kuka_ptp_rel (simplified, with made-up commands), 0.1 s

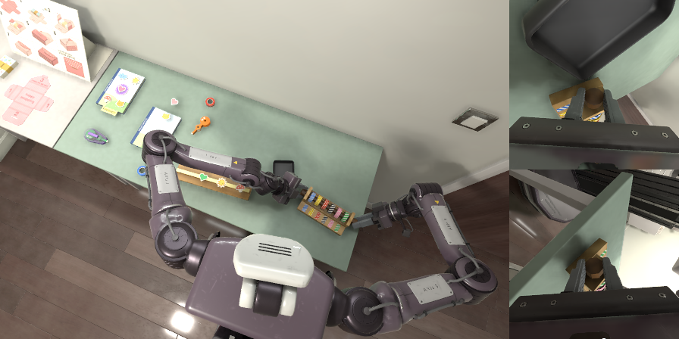R joints 84 62 -111 82 -80 54 40, 360 -276 45, -45 69 -57, -68 15 72, 27. L joints 77 41 -108 119 -24 -22 36, 409 -52 44, 28 -64 -72, 84 -19 50, 28. Torso joints 692. Base. Camera 81 33 1151, 30 10 -95, 33 -94 1

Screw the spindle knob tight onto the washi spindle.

R: GRIP(39.6)
L: PTP_REL {A1 -0.02, A2 0.05, A3 -0.01, A4 -0.04, A5 0.09, A6 0.16, A7 -0.12}
L: GRIP(39.2)
